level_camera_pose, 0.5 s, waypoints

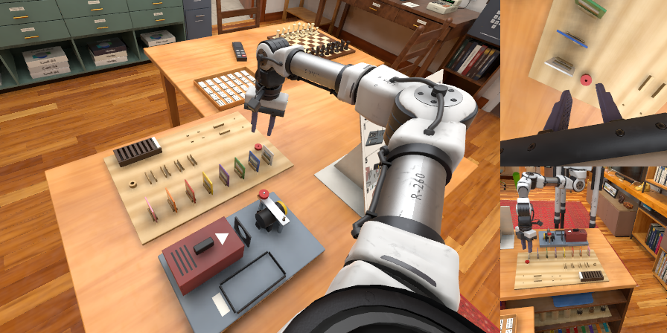R 77 479 578, 0 100 -2, -97 0 23, 37. Base. Camera 578, 7 75 66, 100 -9 0
R519620395500600498403500523037 B500500500

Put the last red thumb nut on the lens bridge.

R519635397500600500400500509037
